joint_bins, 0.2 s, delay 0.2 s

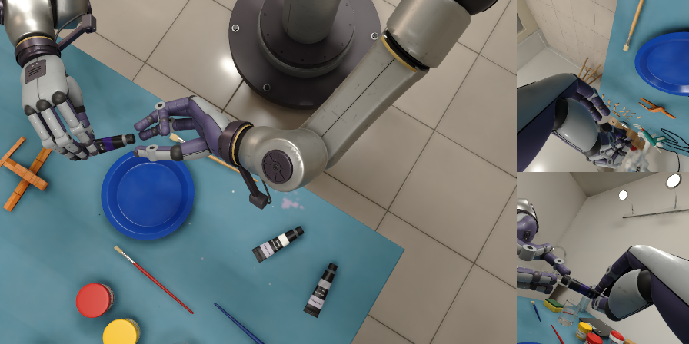R joints -3 68 70 -71 -60 38, 744 36 938, 36 79 -50, 35 38 86, 3, tips 17 39 137, 23 58 138, 6 57 138, -12 54 131. L joints 10 50 83 -123 -56 -61, 683 98 935, 73 -68 -12, 61 55 58, 29, tips 16 -29 137, 25 -74 138, 6 -74 138, -11 -31 88. Camera 716 345 1683, -13 -10 -99, -61 79 0

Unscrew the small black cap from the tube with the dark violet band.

128 128 128 128 128 128 0 128 128 128 128 128 128 128 128 128 128 128 128 121 119 148 138 156 101 69 128 128 128 128 128 128 128 128 128 128 128 128
